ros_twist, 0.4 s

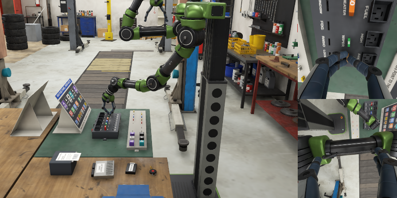R 256 -224 1501, 0 0 -100, 100 0 0, 126, tips 0 -75 146, 12 74 147, -12 74 147. L 584 -131 848, -4 1 -100, 100 -2 -4, 0, tips 0 9 144, 12 -7 146, -12 -7 146. Base. Camera 358 1816 1647, -3 -94 -33, -100 2 2

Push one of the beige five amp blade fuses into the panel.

right_twist: {linear: {x: 0.000, y: 0.002, z: 0.000}, angular: {x: 0.00, y: 0.00, z: 0.00}}
right_gripper: {position: 0.126}
right_thumb: {thumb_x: 0.000, thumb_y: 0.000, thumb_z: 0.000}
right_index: {index_x: 0.000, index_y: 0.000, index_z: 0.000}
right_middle: {middle_x: 0.000, middle_y: 0.000, middle_z: 0.000}
left_twist: {linear: {x: -0.001, y: 0.000, z: -0.002}, angular: {x: -0.01, y: 0.00, z: 0.00}}
left_gripper: {position: 0.000}
left_thumb: {thumb_x: 0.000, thumb_y: 0.000, thumb_z: 0.000}
left_index: {index_x: 0.000, index_y: 0.000, index_z: 0.000}
left_middle: {middle_x: 0.000, middle_y: 0.000, middle_z: 0.000}
cmd_vel: {linear: {x: 0.000, y: 0.000}, angular: {z: 0.000}}
